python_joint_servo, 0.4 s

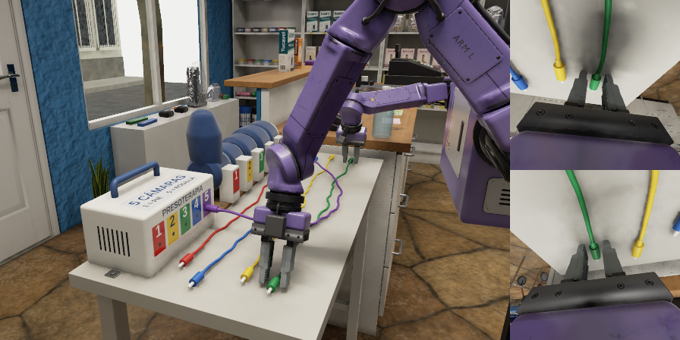R joints 100 100 69 119 30 109 -99, 365 -522 17, -3 -34 -94, 100 -8 0, 28. L joints 145 -2 7 120 -33 -39 141, 431 271 17, 2 34 -94, -100 7 0, 28. Torso joints 669. Base. Camera 276 877 428, 29 -90 -32, -95 -30 0
right.servo_j([1.738, 1.739, 1.207, 2.075, 0.524, 1.896, -1.724])
right.gripper.move(0.028)
left.servo_j([2.528, -0.033, 0.122, 2.094, -0.578, -0.682, 2.458])
left.gripper.move(0.028)
torso.move(0.669)
base.move(0.000, 0.000, 0.000)

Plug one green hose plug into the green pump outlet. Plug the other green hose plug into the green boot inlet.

right.servo_j([1.737, 1.739, 1.206, 2.073, 0.525, 1.895, -1.724])
right.gripper.move(0.000)
left.servo_j([2.528, -0.033, 0.121, 2.094, -0.578, -0.681, 2.457])
left.gripper.move(0.000)
